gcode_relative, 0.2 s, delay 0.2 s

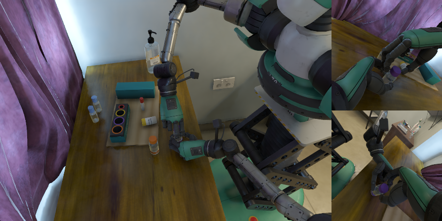R 397 -100 846, 0 -2 -100, 10 100 -2, 42, tips 15 18 124, 24 76 125, 6 75 125, -10 40 66, -22 39 59. L 396 -95 800, 15 -89 -43, -98 -17 1, 27, tips 15 -24 124, 23 -65 125, 6 -65 125, -10 -43 56, -22 -42 51. Base. Camera 548 428 1508, -15 -68 -72, -96 27 -6

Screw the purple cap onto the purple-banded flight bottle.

T1 G91 G1 X-1.2 Y0.7 Z0.6 A0.5 B0.0 C19.9 S42.1
T2 G91 G1 X0.0 Y0.0 Z0.0 A0.0 B0.0 C0.0 S11.5
